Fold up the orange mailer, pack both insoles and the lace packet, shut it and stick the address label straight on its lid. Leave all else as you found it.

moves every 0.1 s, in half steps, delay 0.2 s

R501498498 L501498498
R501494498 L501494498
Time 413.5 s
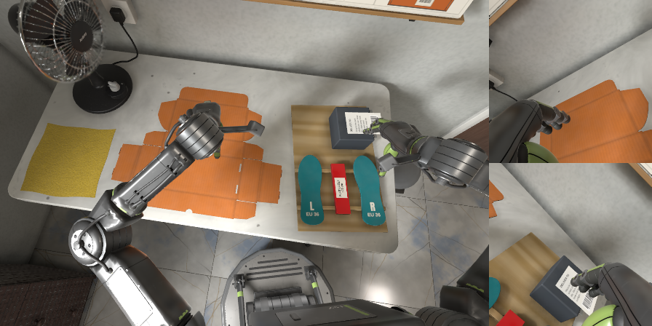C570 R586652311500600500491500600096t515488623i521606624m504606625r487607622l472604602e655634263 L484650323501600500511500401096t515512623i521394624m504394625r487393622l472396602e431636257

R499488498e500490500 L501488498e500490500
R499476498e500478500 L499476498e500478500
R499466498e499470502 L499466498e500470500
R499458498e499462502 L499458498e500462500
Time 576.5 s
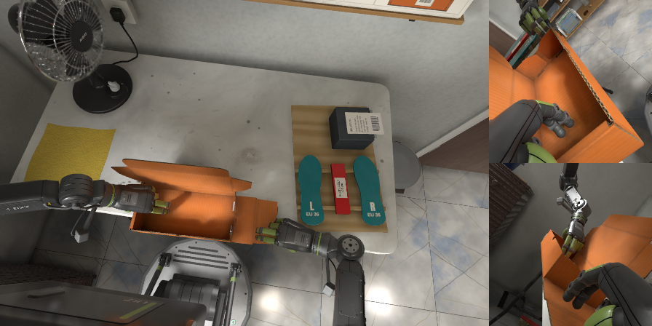C570 R518697260445582515421443522047t515515624i524578625m506577625r490541566l478539560e546646185 L432698286504599514401502510075t516497624i524404625m506409625r490460566l479461559e338624265

R474426505497500489500 Li503509501
R463428509496500484500t500501500 Li503510501
R451436512494500482500 Li502510501
R443444512495500480500t500502500 L489518493i502511501
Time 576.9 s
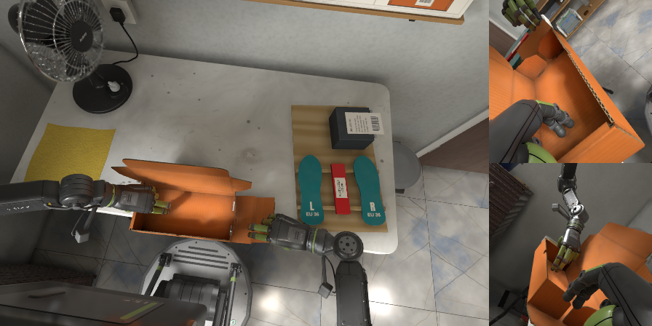C570 R513682262452587514417450523048t515515625i524578625m506577625r490541566l478539560e550641181 L432698285504599514401502510075t516497624i524405625m507409625r490460566l479461559e339624265

R435452512495500480500 Li502512501
R427460511493500480500t499503500
R423472510493500480500 Li502513501
R427480510494500482500 Li502514501
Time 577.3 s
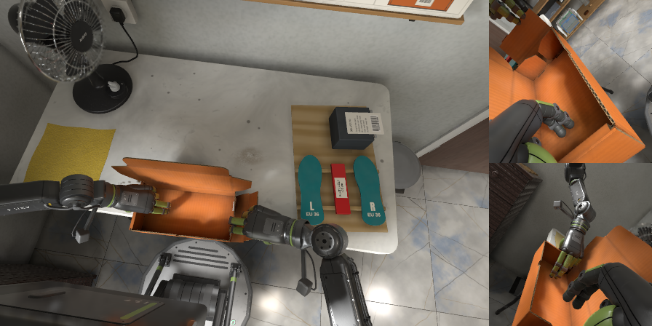C570 R499672264467594510410465525048t515515625i524578625m506577625r490541566l478539560e554639185 L432698285504599514401502510075t516497624i524406625m507409625r490460566l479461559e339624265

R464488505t500503499
R507498498501500504500 Li502515501
R552512493504500516500e501480459
R584524489506502522500e497478448 Li502516500
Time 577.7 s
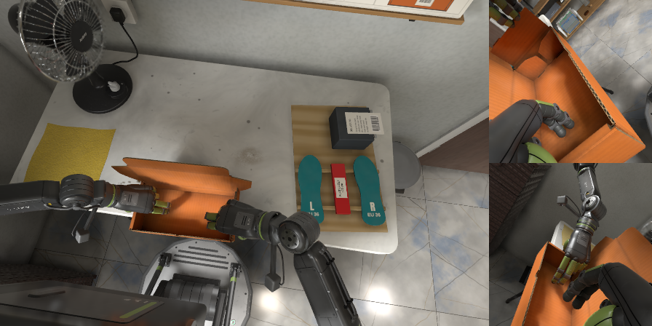C570 R492670265473596508407472526046t515517624i524578625m506577625r490541566l478539560e554641190 L432698285504599514401503510074t516497624i524406625m507409625r490460566l479461559e339624265

R590540487507502527500e489488456 Li502516500
R580550488508500525500
R545534493506500516500t500499501 Li501514501
R513512497 Lt499500500
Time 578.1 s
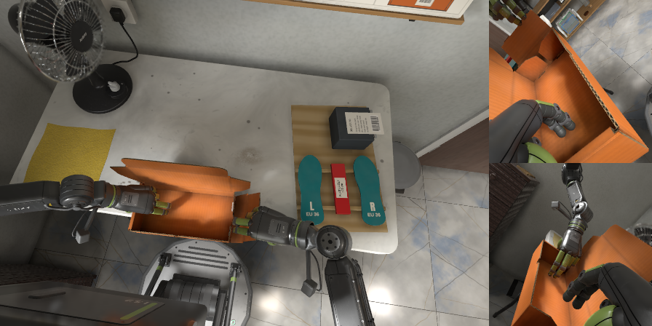C570 R509678262456589513415454524045t515518624i524578625m506577625r490541566l478539560e553638181 L433697285504599514401503510073t516497624i525410625m507409625r490460566l479461559e339624265

Rt500498501
Rt500499500
hold
hold
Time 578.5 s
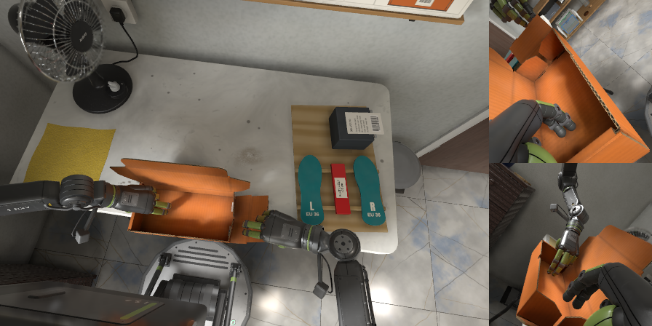C570 R511679262454587514416452524047t515516625i524578625m506577625r490541566l478539560e552639180 L432697285504599514401503510073t515497624i525410625m507409625r490460566l479461559e339624265

Li500513501
R497500503
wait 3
R520498510499492498500t501505500i500498500m500498500l501500499
R541496517499484496500t501516497i499492499m500492498r500500498l501500498
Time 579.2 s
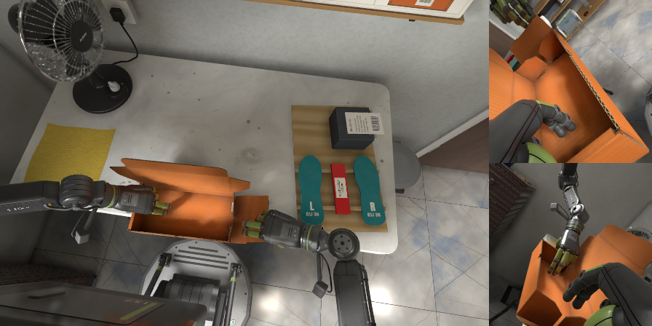C570 R511679262454588514416452524047t515516624i524578625m506577625r490541566l478539560e552639181 L433697285504599514401503510073t515497624i524410626m507409625r490460566l479461559e339624265

R548496521499482496500t501507499i500496499m500496499r500500499l500500499
R549496519500482494500t500498500i500499500m501500500r500499500
R548500515498486493500m500503501r500500501l500500501 Li501512500
R545506510498490493500
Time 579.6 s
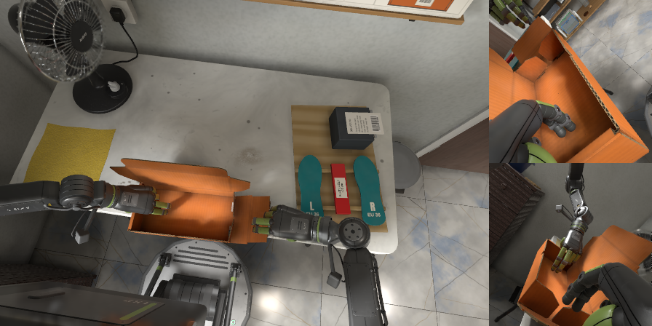C570 R520679265455589508412454515032t516526623i523573625m506572624r490540565l479539559e558638190 L433697285504599514401503510072t515497624i524410626m507409625r490460566l479461559e339624265

R541514503500494494500
R532522498500498494500
R513532499498500491500 Li500511500
R494538500498500491500
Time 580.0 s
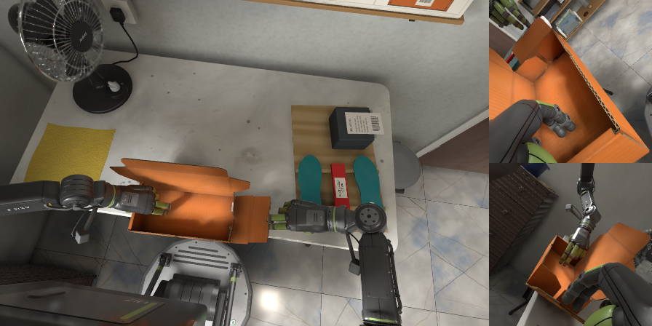C570 R530681267458591505410458509041t515519624i523575625m506575625r490540566l479539560e561636195 L433697285504599513401503510072t515497624i524410625m507409625r490460566l479461559e339624265

R472522503500500492500
R457500505500500492500
R447480505498500491500m500504501 Lt501500500
R441468505497500489500m500508502 Li501508501
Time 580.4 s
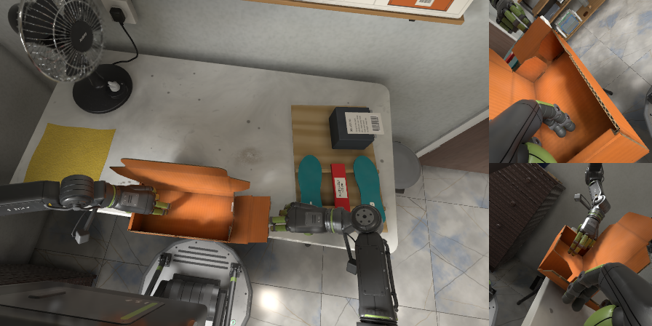C570 R528687267464593504407464509038t515519624i523574625m506570624r490540566l479539560e560638195 L432697285504599514401502510072t515498624i523412625m507409625r490460566l479461559e338624265

R439464504496500484500i501503500m501510503 Lt501497500i501507501
R441460505497500481500m501509502 Lt500497501i501506501
R441464505497500481500 Lt500497501
R439468504497500479500i500499500m500504501 Li501505501
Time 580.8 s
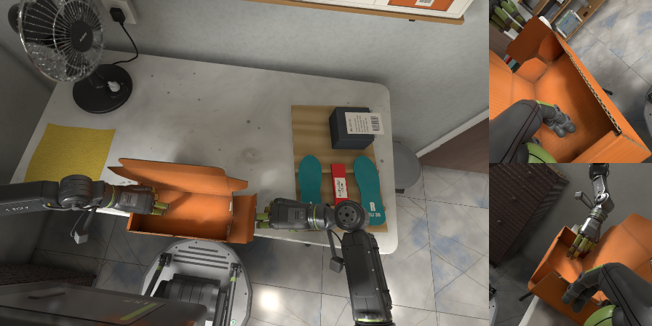C570 R518679268473596503404472510042t515519624i524575625m506575625r490540566l479539560e561636195 L432697285504599513401503511072t515498624i523413625m507409625r490460566l479461559e338624265

R439476504497498474500i500499500
R440486507497500472500m500501500 Lt500497500i501505501
R442498507497500479500m500499499 Li502504501
R447506506497500487500
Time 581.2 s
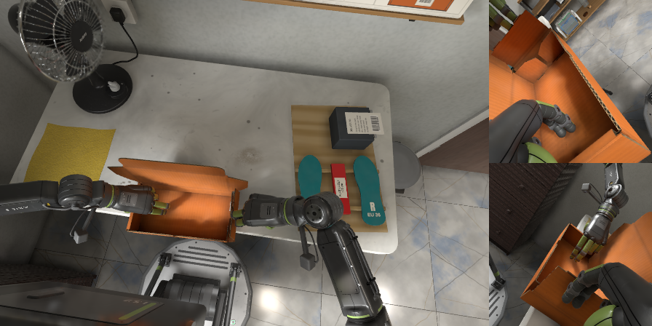C570 R505674269491600501401491510044t515518624i524575625m506579626r490540566l479539560e561638204 L432697285504599513401503511072t515498625i523412626m507409625r490460566l479461559e338624265

R451512506m500498500 Li502503500
R457516505
R466524503 Li501502500
R474532503 Lt499498500i501502501
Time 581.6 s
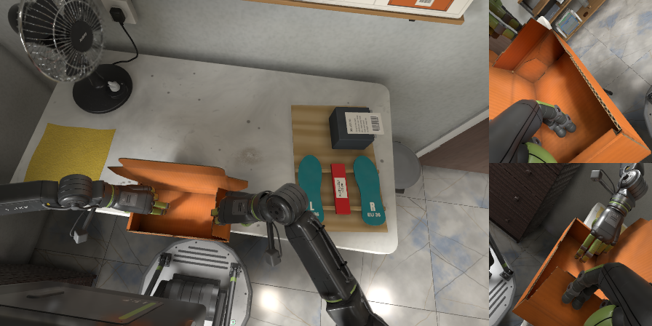C570 R494676270500600500401500510042t515518624i524575625m506575625r490540566l479539560e556644210 L432697285504599513401503511071t516497624i524412626m507409625r490460566l479461559e338624265

R485538502
R493540502i500503500 Li501501501
R499540502 Lt499499500
R508536500i500501500
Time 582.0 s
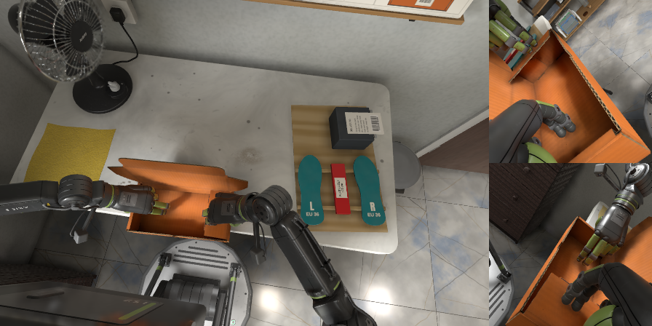C570 R489683271500600500401500510041t515518624i524574625m506574625r490540566l479539560e552647210 L432697285504599514401503511071t515496624i524411626m507409625r490460566l479461559e338624265

R515534500m500502500 Li502500500
R517530498
R513518499501500498500e497502489
Li502500501
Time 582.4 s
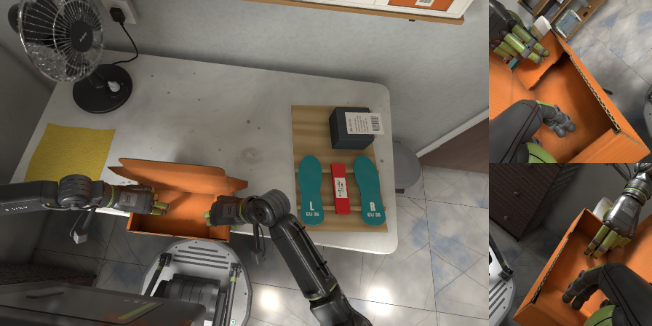C570 R491691271499600500401499510043t515518624i524576625m506577625r490540566l479539560e552647207 L432697285504599513401503511071t515496624i524411625m507409625r490460566l479461559e338624265

Ri499499500 Lt500500501i502499501
hold
Rt500505500i500500501m500501500
R502502501501500498500
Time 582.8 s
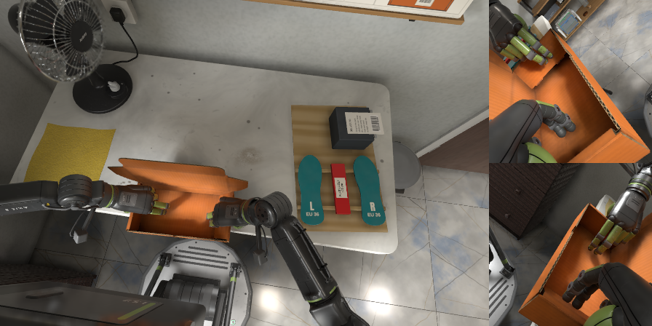C570 R492692271500600500401500510043t515518624i524576625m506577625r490540566l479539560e552647207 L431697285504599514401503511072t515497625i524410626m507409625r490460566l479461559e338624265

R502500501501500496500m500500501 Li500501500m500502500
R502500501499500496500t500503500m499500500 Lr500500499l500500499
R501500502499500496500t500503500i500499499m499500500 Lr500500498l500500498
R499502502499500496500t500503500m500500499
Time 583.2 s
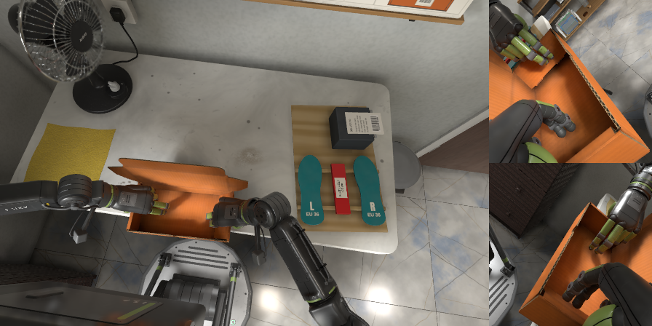C570 R492692271502600500401502510040t515523624i524578626m506578626r490540566l479539560e551647207 L431697285504599513401503511072t515497625i523410625m507411625r490460565l479461559e338624265

R500502500499498496500t500503500
R500500500499498496500t500503500i499500500m501500500
Lr499499499l500500499
R499500502499500496500t500498500
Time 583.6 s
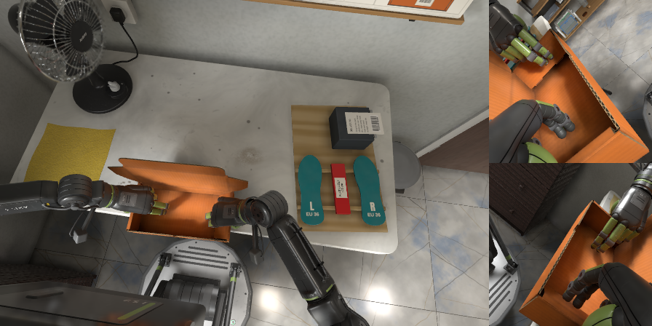C570 R491692271505600500401505509036t516527624i524578625m506578625r490540566l479539560e551648208 L431697285504599513401502511072t514498625i523410625m507411625r491460564l479461557e338624265

R499502502t500504499i500496500m500497500r500500499l500500499
Rr500500498
Rt500505499l500500498
R502500501t500503500i500497500m500497500r500500498
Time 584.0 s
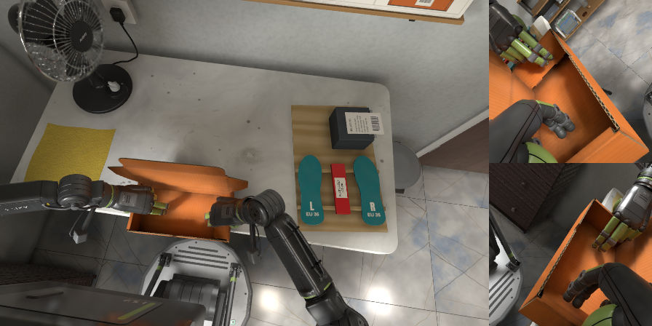C570 R491692271507600499401507509032t516530624i523576625m507577625r490540565l479539559e551648209 L431697285504599513401502511072t514498625i523410625m507411625r490459563l478461557e338624265

R502500501501500502500i500497500
Rt500503499m500497499
R504500501499500502500t500504499i500496499m499497499
R504500501499500502500
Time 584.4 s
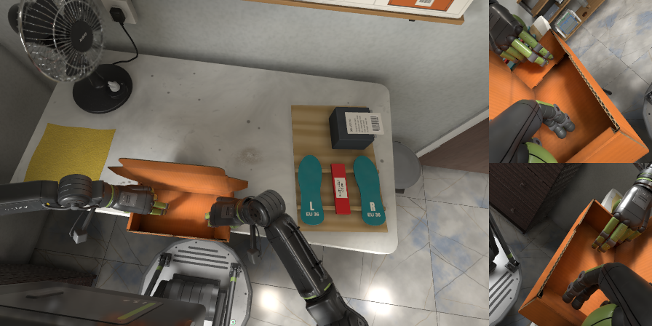C570 R491692271506600500401506509031t516530624i524576625m507576625r490540563l478539558e551648209 L431697285504599513401502511072t514498625i523410625m507411625r490459563l478461557e338624265

R502498501499500502500t500504499m500497499
R502498501499500502500t500505499m500497500
R502498501501500504500t500506499i499496500m500497500l501500499
Rt500507498m500496500r500501499
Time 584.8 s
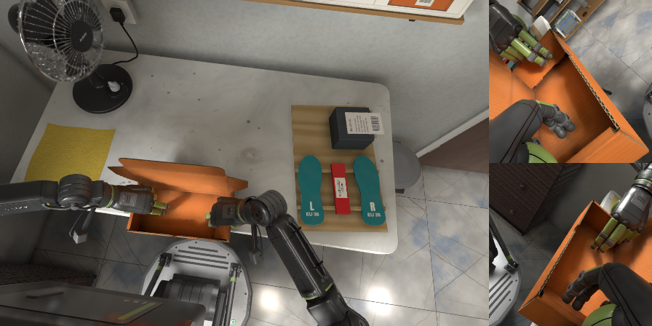C570 R491692271504600499401504509028t515531623i524574625m506575625r490540563l478539558e551648209 L431697285504599513401502511072t514498625i523410625m507411625r490459563l478461557e338624265

Rt501508498i499495500m500496499
R502500501499500502500t501510497i500494499m500495499l500501499
Rt501511497i500494499m500495499r500500499
Rt501512497i500493499m500495499
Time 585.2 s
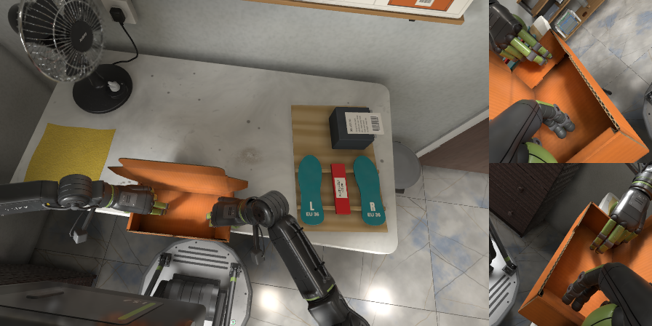C570 R491692271502600500400502509026t516533623i523573625m506573625r490541563l479539557e551647208 L431697285504599513401502511072t514498625i523410625m507411625r490459563l478461557e338623265

Rt501513496m500495499
Rt501514496i499493499m500494499
Rt501515495i499493499r500500499l500500499
Rt501517494i499492498m500494498
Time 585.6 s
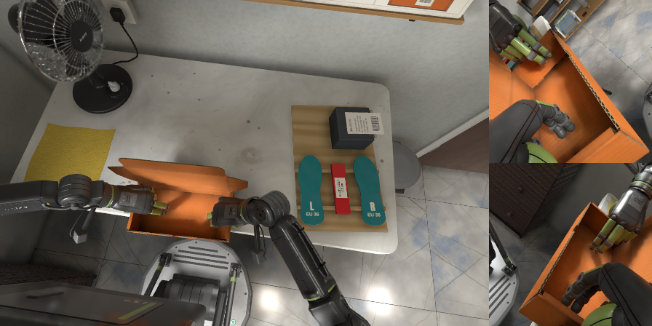C570 R492692271502600500400502509021t516534623i523570625m506570624r490541562l479540556e551647208 L431697285504599513401502511072t514498625i523410625m507411625r490459563l478461557e338623265

Rt501518493m500494498
Rt502519493i499493498
Rt502520493i500493499r499501499
Rt502521492m499495499
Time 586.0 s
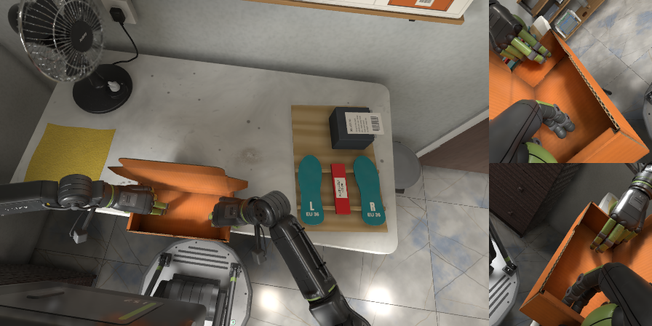C570 R492692271502600500400502509016t516536623i523567625m507567624r490541561l478540555e552647208 L431697285504599513401502511072t514498625i523410625m507411625r490459563l478461557e338623265

Rt502522491i499492498m499494498l500500499
R494496500t502523490i499491497m499493498r500500499
Rt502524490
Rt503525489i499491497m500493497
R496494501t503526488i499490497m500492497
Rt503527487
Rt503528487r500501499l501501499
Rt503529486i499489497m500491497
R494496500501500502500
Rt503531484i498488496m500490496r500500499
Rt504532484i498488496
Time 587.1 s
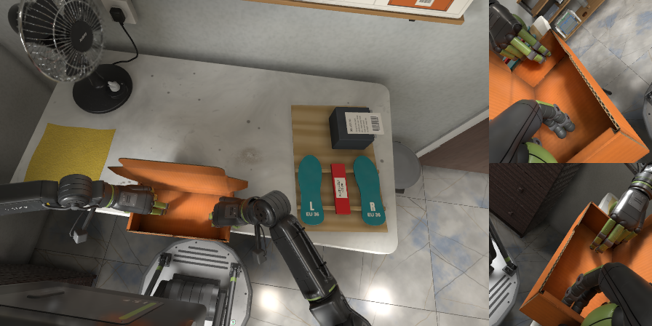C570 R492692271502600500400502509015t515537623i523566624m506566624r490542559l479541553e552647207 L431697285504599513401502511072t514498625i523410625m507411625r490459563l478461557e338623265

R496496501499500502500
Rt504533482i499487496m499489496l500500499
Rt504534481i499486495m499488495
hold
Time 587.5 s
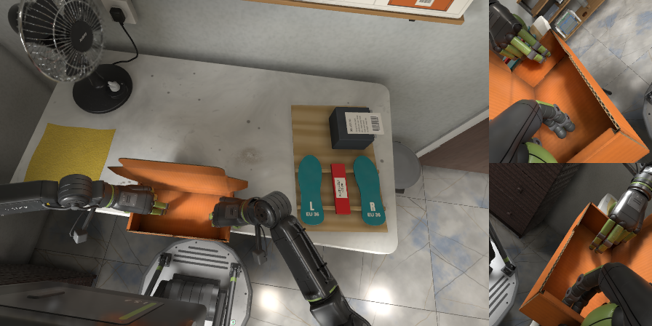C570 R492692271501600500400501510014t515537623i523566624m507566624r490542558l479541553e552647207 L431697285504599513401502511072t514498625i523410625m507411625r490459563l478461557e338623265

R494496500t505536480i498485495m499487495r500501499
hold
Rt505537478i498484495m499486494
R496496501501500504500t505538477
R496496501500500506500t506539476i499483494m500485493
R498496501502500509500t506539476
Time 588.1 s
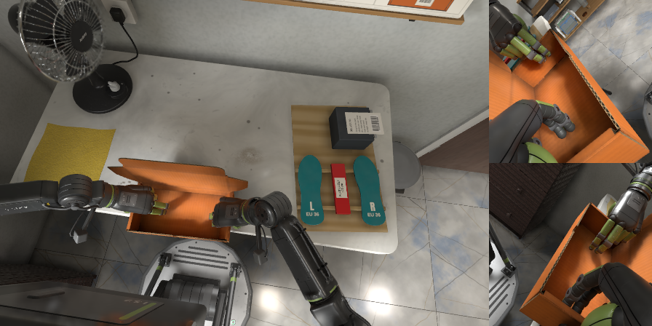C570 R492692271500600500400500510014t515537623i523566625m506566624r490543557l478541552e552647207 L431697285504599513401502511072t514498625i523410625m507411625r490459563l478461557e338623265

R498496501502500509500t506540475i498482493m500484493
R498494499501500511500i497481493
R498494499501500511500t506540474m499484493r500500499
R496494501501498511500
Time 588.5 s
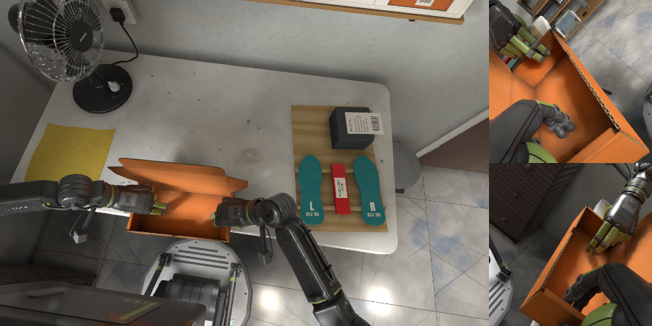C570 R493692271494600501401494510011t515539622i523565624m506565624r490543557l478541552e553646205 L431697285504599513401502511072t514498625i523411625m507411625r490459563l478461557e338623265

R496494501501498511500t507540473i499481493m499484493l500501499
R498494501502500509500t507542472i498479492m499482492
Rt507542471
Ri497481492m499484493
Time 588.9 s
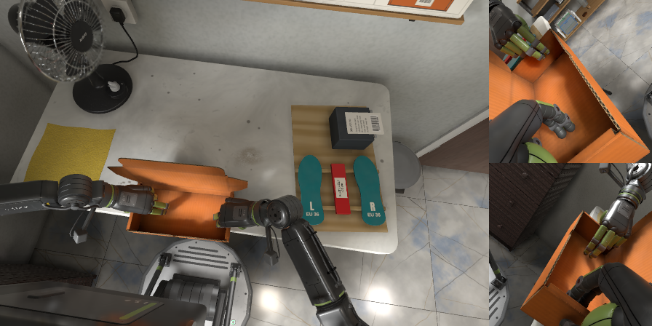C570 R493692270487599501401487509003t515543621i523561623m506561623r490543557l478542551e553645203 L431697285504599513401502511072t514498625i523411625m507411625r490459563l478461557e338623265

R491492502i498480491
Ri499480491r499501499
hold
hold
R489496501499500496500t507539473i499482492m500485492
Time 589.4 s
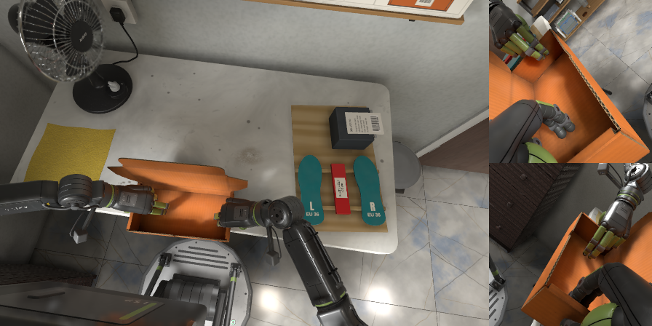C570 R493692270487599501401487509003t514543621i521561624m505561623r490543556l478542551e553645203 L431697285504599513401502511072t514498625i523411625m507411625r490459563l478461557e338623265

R487498503498500491500t506534480i499486494m500488494l500500499
R485500502499500489500t504527486i499490497m501492497r500500499
R485502502499500487500t502521490i498494498m501496499
R487508501499498489500t502519492i499496499m500498500
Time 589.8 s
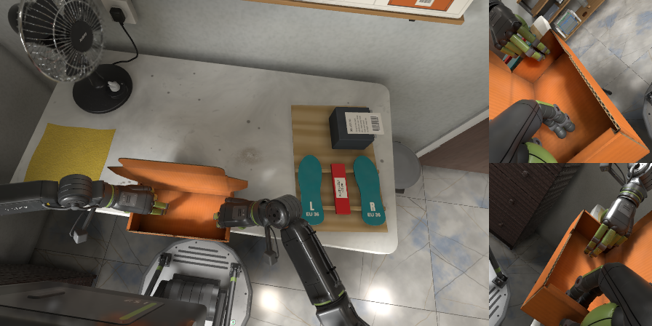C570 R493692271492600501401492510003t515542622i524560623m505560623r489543556l478542551e553646205 L431697285504599513401502511072t514498625i523411625m507411625r490459563l478461557e338623265

R487514501500498494500t501517493i499497499m499500500
R487518501499500496500t502515494m500497498
R487520501497500495500t502514495m500498499
R489516501t502514495i500498499
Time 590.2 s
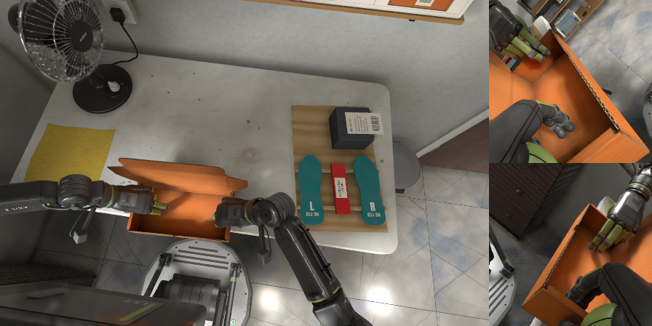C570 R493693271500600501400500509005t515540623i523560624m506561624r490543555l478542550e552646207 L431697285504599513401502511072t514498625i523411625m507411625r490459563l478461557e338623265

R492516500t502514495r500500501l501500501
R492518500i500499500
R492520500498500499500t501514495m500501500
R492522498
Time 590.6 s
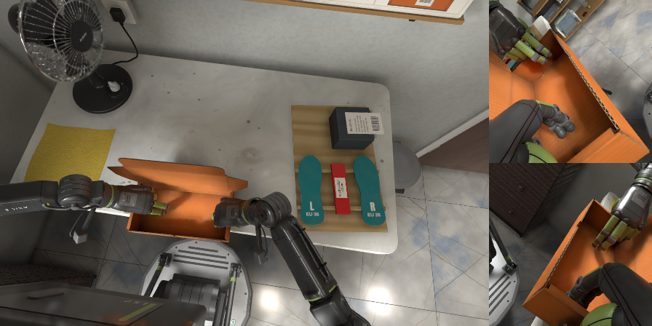C570 R493695271502600501400502509006t516538623i523559623m506559623r490543554l478542550e552647207 L431697285504599514401502511072t514498625i523411625m507411625r490459563l478461557e338623265

R494524498
R494526498
R494528498
Rt501515495
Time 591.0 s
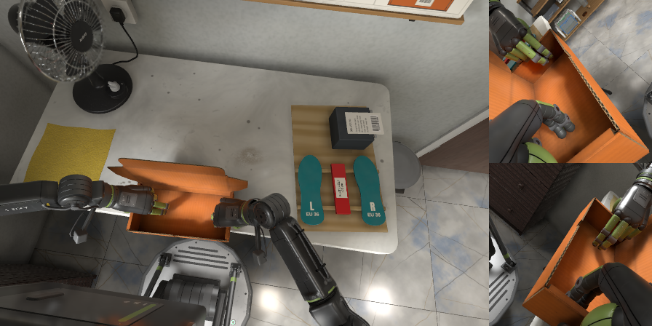C570 R492695271502600502400502509007t516537624i523559623m506560623r490543554l478542551e552647207 L431697285504599514401502511072t514498625i523411625m507411625r490459563l478461557e338623265

Ri500501500
Rr500500502
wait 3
R501500502500500500500 L501500502500500500500
hold
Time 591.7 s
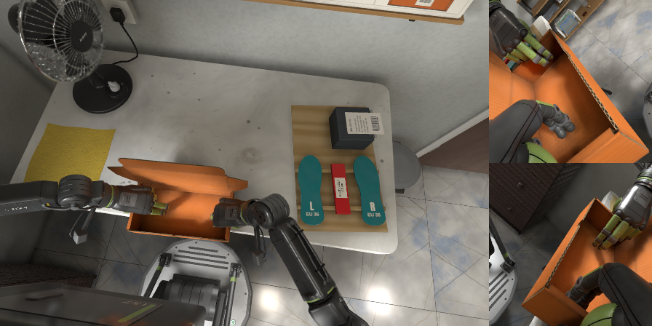C570 R492695271502600503400502509009t516536624i523559623m506560623r490543553l478542551e551647207 L431697285504599514401502511072t514498625i523410625m507411625r490459563l478461557e338623265

Ri500498500m500499500 Lt501499500
Rt500514495
hold
hold
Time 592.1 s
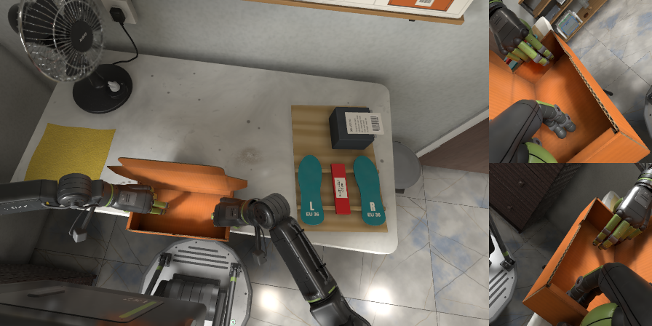C570 R493695272503600504400502508006t516539624i523560624m506560623r490543555l478542551e552647207 L431697285505599513401503511072t515498625i524411626m507411625r490459563l478461557e338623265

L501504498
R496502501 L500506500
R503502519 L507508519
R513502543498502501500 L517508546499502502500
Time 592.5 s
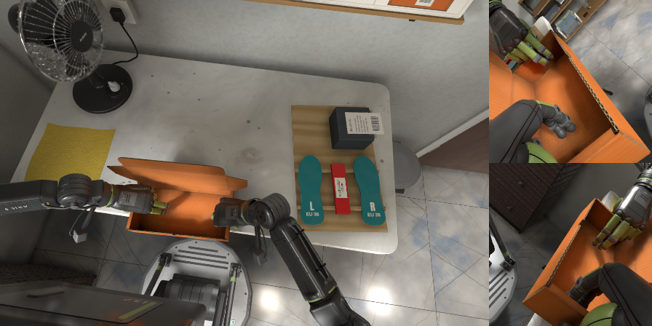C570 R492695272503600504400502508006t516538624i523559624m506560623r490543555l478542551e552647207 L431697285505599513401503511072t515498625i524411626m507411625r490459563l478461557e338623265

R519502559498504501500 L524508564
R522502566 L527508571501502504500e540506544
R522502564499502502500 L527508569501502504500e543504542
R520502563499504502500 L527508569501502502500e544506539
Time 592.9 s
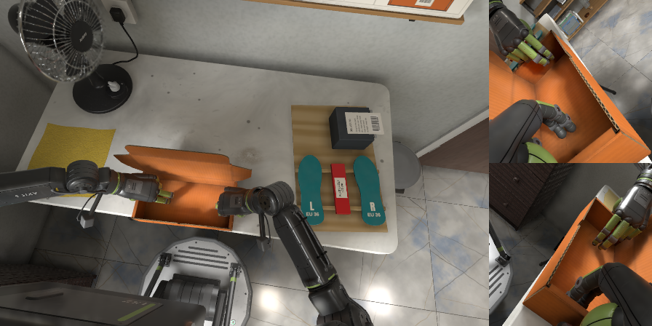C570 R496695282503600503401502510006t516538624i523559624m506560623r490543555l478542551e551648215 L436697297505599513401503512072t515499625i524412625m507411625r490459563l478461557e344624272

R520502563 L525508569501504502500
R520502563 L525508569
R522502564500504500500t501514495 L527508569
R521502561 L526508567501502502500
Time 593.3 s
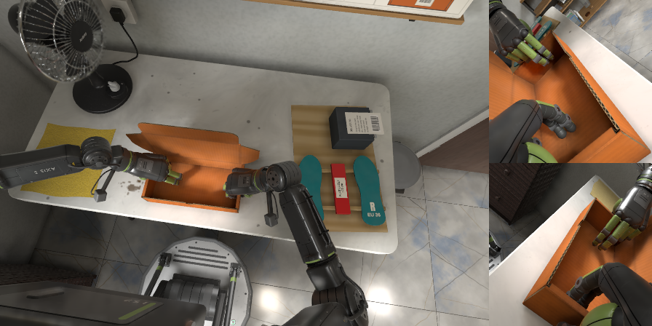C570 R502695296502600503401502511006t516539624i523559624m506560623r490543555l478542551e549647225 L441697312506599513401504514072t515499625i524412625m507411625r490459563l478461557e352625280

R513502543 L519508546
R503502519 L509508519
hold
hold
